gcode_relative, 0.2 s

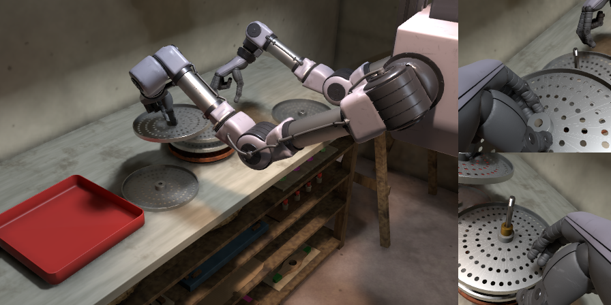R 663 -105 139, -19 27 -95, 80 59 1, 40, tips 15 20 124, 23 75 125, 5 75 125, -11 40 66, -27 38 59. L 662 167 190, -15 -25 -96, -81 58 -3, 23, tips 17 -24 124, 22 -63 126, 5 -62 125, -12 -43 56, -28 -40 50. Base. Camera -219 1122 866, 50 -69 -52, -82 -58 -1

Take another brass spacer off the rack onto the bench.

T1 G91 G1 X25.7 Y24.4 Z5.9 A0.0 B0.0 C0.0 S40.3
T2 G91 G1 X-6.2 Y38.6 Z-25.3 A0.0 B0.0 C0.0 S7.9
